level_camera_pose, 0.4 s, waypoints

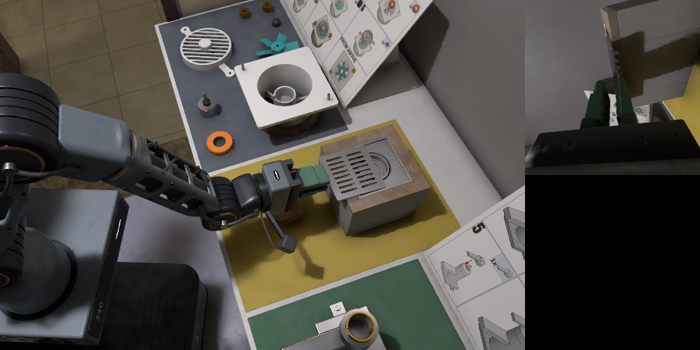R 66 692 388, 94 14 31, -13 99 -4, 12. Camera 816, -4 87 50, 100 5 0
R516673347594514531487599496012

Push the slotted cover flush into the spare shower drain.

R521672348594517531484599495012
